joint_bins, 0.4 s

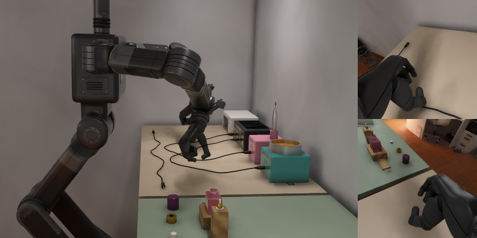R joints 90 36 -120 108 -96 104 43, 356 -290 73, 26 -31 -92, -77 -63 -1, 15, tips 17 25 106, 17 68 108, 6 44 74, -10 40 66, -21 39 59. L joints 90 36 -120 105 -97 103 40, 371 300 72, 26 31 -92, 78 -62 1, 15, tips 17 -26 106, 17 -68 108, 7 -44 74, -10 -41 66, -22 -40 59. Torso joints 332. Base. Camera 248 -1657 484, 3 98 -19, 100 -3 1

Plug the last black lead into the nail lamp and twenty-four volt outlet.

121 150 129 147 152 119 181 41 128 128 128 128 128 128 128 128 128 128 128 128 128 128 128 125 159 124 145 140 122 161 38 128 128 128 128 128 128 128 128 128 128 128 128 128 128 128 128 128 128 128
